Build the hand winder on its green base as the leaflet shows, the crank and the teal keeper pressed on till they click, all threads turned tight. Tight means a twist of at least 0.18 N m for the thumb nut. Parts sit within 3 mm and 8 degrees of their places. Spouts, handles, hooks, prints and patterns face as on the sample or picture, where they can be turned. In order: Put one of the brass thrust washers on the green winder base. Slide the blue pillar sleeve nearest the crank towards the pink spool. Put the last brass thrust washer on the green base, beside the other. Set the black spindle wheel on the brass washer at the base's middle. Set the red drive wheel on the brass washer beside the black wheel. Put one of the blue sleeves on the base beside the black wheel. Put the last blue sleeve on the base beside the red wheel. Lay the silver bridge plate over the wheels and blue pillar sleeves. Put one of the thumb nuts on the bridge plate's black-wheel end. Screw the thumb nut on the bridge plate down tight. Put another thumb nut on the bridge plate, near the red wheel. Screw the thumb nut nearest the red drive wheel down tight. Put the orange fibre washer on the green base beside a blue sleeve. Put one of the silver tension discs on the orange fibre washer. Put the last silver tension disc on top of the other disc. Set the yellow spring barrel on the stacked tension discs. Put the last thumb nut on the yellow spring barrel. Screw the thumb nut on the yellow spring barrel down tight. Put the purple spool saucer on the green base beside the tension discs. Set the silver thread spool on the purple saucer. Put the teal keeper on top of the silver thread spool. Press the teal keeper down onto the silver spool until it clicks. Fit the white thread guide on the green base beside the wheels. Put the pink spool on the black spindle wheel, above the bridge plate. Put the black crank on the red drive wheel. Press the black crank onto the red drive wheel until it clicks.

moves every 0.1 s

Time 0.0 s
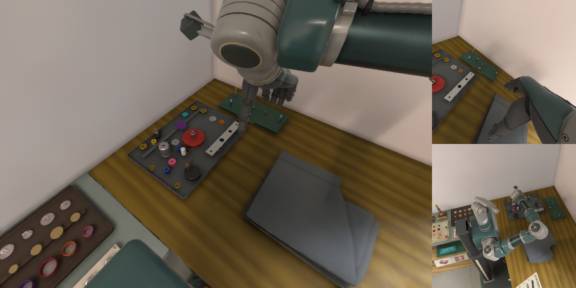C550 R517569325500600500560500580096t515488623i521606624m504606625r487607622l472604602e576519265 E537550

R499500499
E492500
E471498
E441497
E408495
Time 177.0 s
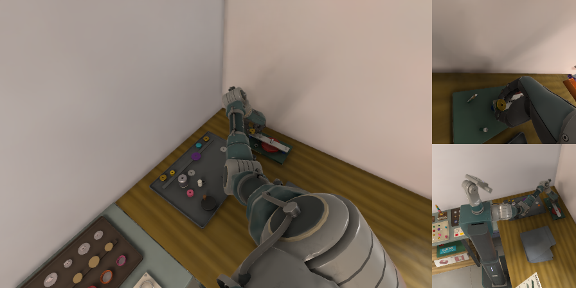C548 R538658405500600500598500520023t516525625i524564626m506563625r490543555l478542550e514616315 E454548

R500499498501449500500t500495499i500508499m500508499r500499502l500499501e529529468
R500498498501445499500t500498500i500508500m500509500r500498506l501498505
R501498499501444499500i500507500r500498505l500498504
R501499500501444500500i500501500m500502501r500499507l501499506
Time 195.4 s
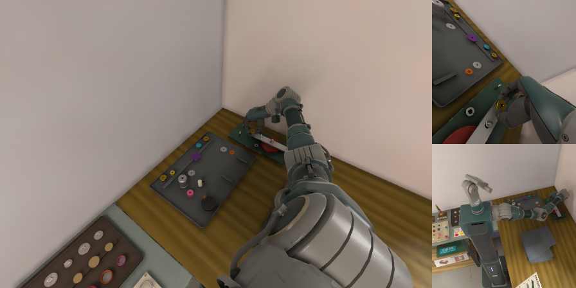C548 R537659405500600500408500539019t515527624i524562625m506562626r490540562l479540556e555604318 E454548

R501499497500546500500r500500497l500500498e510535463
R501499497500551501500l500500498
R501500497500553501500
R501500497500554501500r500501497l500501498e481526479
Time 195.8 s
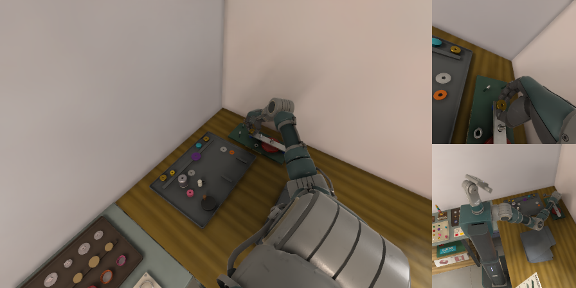C548 R538659405500600500463500593019t515528624i524562625m506563626r490540559l479540554e557617303 E454548

R501500498500554500500
R500500498499555500500
R500500497499555500500r500501499l500501498
R500500497500554500500
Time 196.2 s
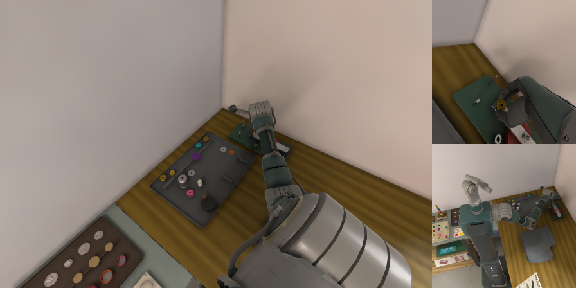C548 R538659405499600500530501595019t516528624i524563626m506562626r490541557l478541552e542625301 E454548

R500500497500554500500
R500500497499554500500t499509497r499501499
R500500498499555500500
R499500498499554500500
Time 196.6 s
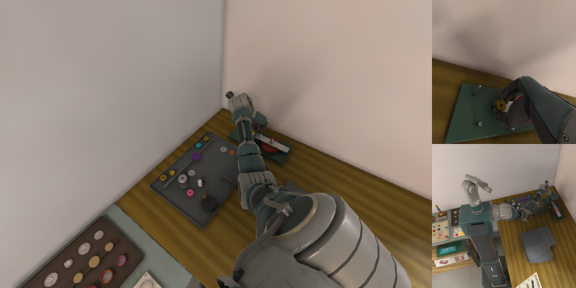C548 R538659406499600501592500539019t516527624i524561625m506561626r490542556l478542551e524621310 E454548

R499499497499541500500t500505499i500498499m500497499
R499499497499521500500t501500500i500502500m500501500r501500500
Rt501499500i500503500m500502500
R499498497500500500500t501498500i500503500m500503500
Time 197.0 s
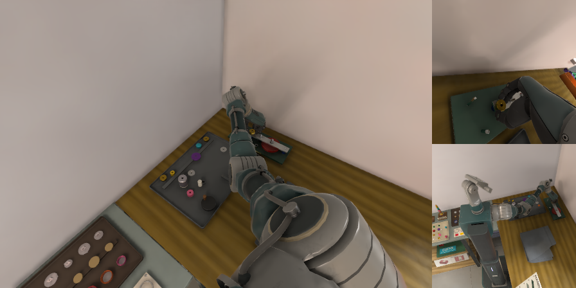C548 R538659405500600500599500512023t516526624i524564625m506563626r490542556l478542551e517614318 E454548

R500498498500485500500t500498500i500503500m500503500
R500498499500465500500t500497500i500504500m500504500
R500498499501452499500t499496500i500507500m500508499r500499504l501498502e532528470
R500498498501448499500t499498500i500505500m500506499l501498505
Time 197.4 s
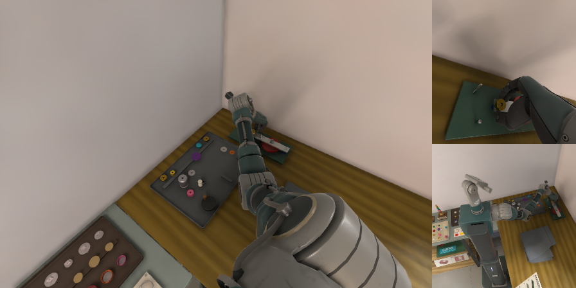C548 R538659405500600500586500551030t516523624i524568625m507568626r491542557l478541551e524622310 E454548

R500498499501447499500r499499507l500499504
R500498500501446500500l500499503
R500498499501446500500r500499504l500499504
R500498499501447500500r500499503l501499504
